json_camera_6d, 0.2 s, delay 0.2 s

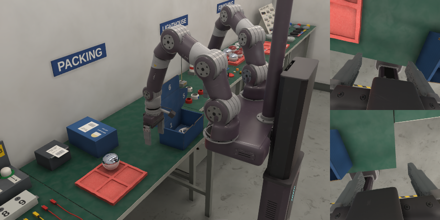R 255 -101 1763, 3 88 48, 52 -42 74, 94. L -47 120 1403, 3 88 48, 52 -42 74, 94. Base. Camera 911, -3 -88 -47
{"right": {"position": [0.255, -0.101, 1.763], "rotation": [-0.852, -0.228, 0.471, 0.522, -0.419, 0.742], "gripper": 0.094}, "left": {"position": [-0.047, 0.120, 1.403], "rotation": [-0.851, -0.229, 0.473, 0.525, -0.421, 0.740], "gripper": 0.094}, "base": [0.000, 0.000, 0.000]}

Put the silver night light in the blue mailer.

{"right": {"position": [0.254, -0.101, 1.763], "rotation": [-0.852, -0.229, 0.471, 0.522, -0.421, 0.741], "gripper": 0.094}, "left": {"position": [-0.147, 0.144, 1.388], "rotation": [-0.851, -0.228, 0.474, 0.525, -0.410, 0.746], "gripper": 0.094}, "base": [0.000, 0.000, 0.000]}
